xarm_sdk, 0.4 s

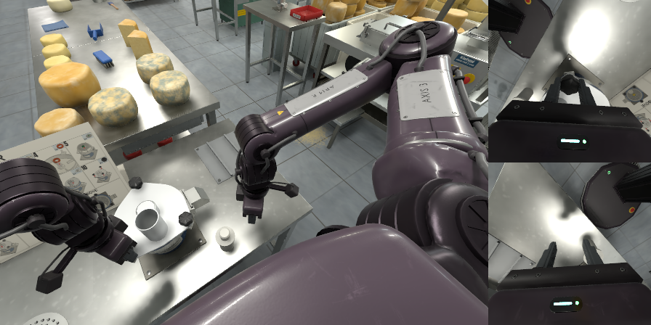R 325 -209 141, 0 0 -100, -76 65 0, 52. L 386 118 184, 0 0 -100, 83 56 0, 33. Base. Camera 118 -42 707, 51 -34 -79, -55 -84 0
right.set_servo_cartesian([324.8, -209.2, 141.5, 179.9, 0.3, -130.2])
right.set_gripper_position(399)
left.set_servo_cartesian([386.0, 117.8, 183.9, -180.0, -0.2, 123.8])
left.set_gripper_position(258)
base.move(0.0, 0.0, 0.0)

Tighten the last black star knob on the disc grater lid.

right.set_servo_cartesian([324.6, -209.2, 141.4, 179.9, 0.3, -130.2])
left.set_servo_cartesian([386.5, 117.9, 184.3, -179.9, -0.1, 70.2])
left.set_gripper_position(0)
base.move(0.2, 0.0, 0.0)
